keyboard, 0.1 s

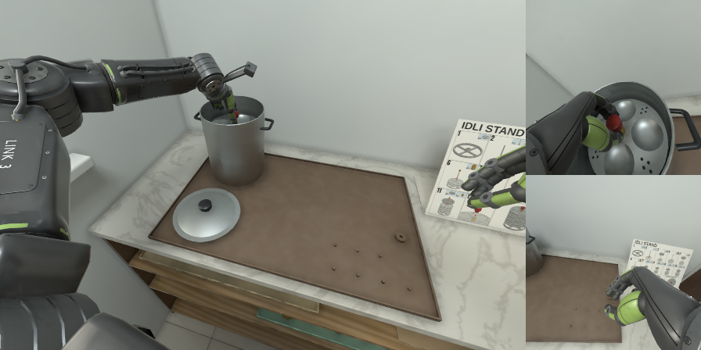R 310 237 214, -35 91 22, 55 1 83, 14, tips 15 32 124, 24 61 125, 6 62 126, -10 40 66, -21 39 60. L -95 348 650, 19 97 13, 17 10 -98, 22, tips 15 -29 125, 23 -69 125, 6 -62 126, -10 -43 56, -22 -42 51. Base. Camera 1441, 0 68 73, 100 0 0

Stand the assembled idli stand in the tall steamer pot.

L> s1 z20 thumb 0 10 0 index -1 -10 0 middle 0 -14 -1 ring 0 1 2 little 0 1 2
